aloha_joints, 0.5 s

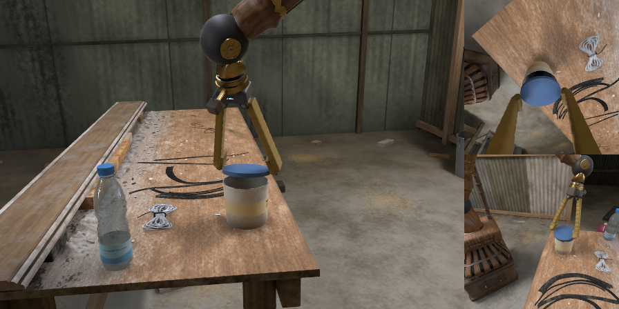R joints -41 32 94 -25 64 123, 739 460 144, 15 -37 -92, 93 36 0, 114. Camera 135 1207 462, 63 -72 -29, -76 -65 -3
[-0.712, 0.563, 1.639, -0.435, 1.121, 2.142, 0.81]

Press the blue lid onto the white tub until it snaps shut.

[-0.715, 0.577, 1.649, -0.438, 1.101, 2.154, 0.76]
